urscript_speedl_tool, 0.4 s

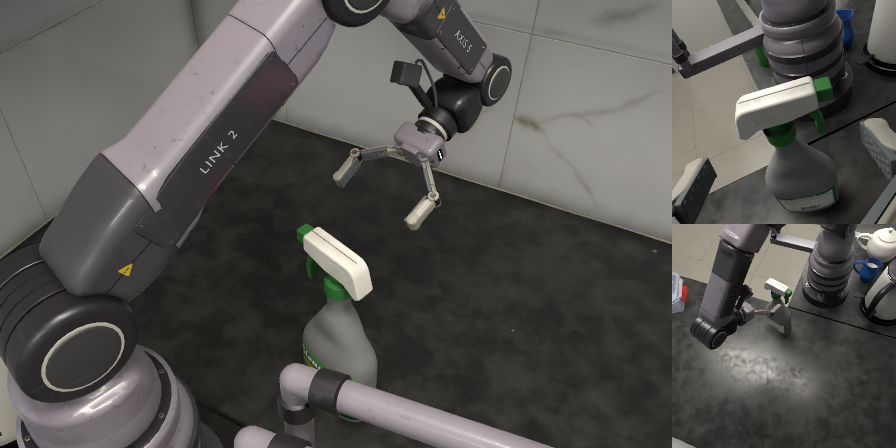R 37 458 529, -63 42 -66, -72 0 69, 92. Camera 1582, 0 68 74, 100 0 0

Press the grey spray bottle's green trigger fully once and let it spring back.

speedl(in_tool([0.076, 0.000, -0.030, 0.00, -0.08, 0.00]), a=5)
rq_move(0)
